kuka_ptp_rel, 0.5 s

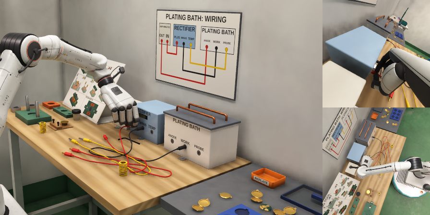R joints -27 32 77 -67 97 99, 690 156 838, 20 2 -98, 4 -100 -1, 0, tips 24 54 154, 26 79 156, 9 64 90, -14 61 80, -32 60 72. Torso joints 318. Base. Camera -134 -1063 1323, 61 75 -26, 78 -63 2

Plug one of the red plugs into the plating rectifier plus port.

PTP_REL {A1 0.02, A2 0.13, A3 -0.15, A4 -0.01, A5 0.01, A6 -0.03}
SET_thumb({thumb_x -5.2, thumb_y -25.5, thumb_z 13.0})
SET_index({index_x -4.1, index_y 22.8, index_z 14.1})
